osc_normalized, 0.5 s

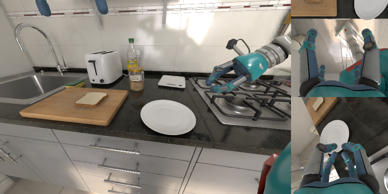R 265 -420 128, 59 47 -66, -44 -50 -75, 20, tips 0 -17 123, 16 0 123, 0 16 123, -16 0 123. L 351 -49 305, 0 0 -100, 0 -100 0, 126, tips 0 73 123, 73 0 123, 0 -73 123, -73 0 123. Camera 149 -55 255, 70 -52 -48, -60 -80 0

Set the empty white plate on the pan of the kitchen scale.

[-0.119, 0.059, -0.103, -0.204, -0.403, 0.325, 0.68, 0.000, 0.000, 0.000, 0.000, 0.000, 0.000, 0.000, 0.000, 0.000, 0.000, 0.000, 0.000, 0.000, 0.000, 0.000, 0.000, 0.000, 0.000, -1.00, 0.000, 0.000, 0.000, 0.000, 0.000, 0.000, 0.000, 0.000, 0.000, 0.000, 0.000, 0.000]
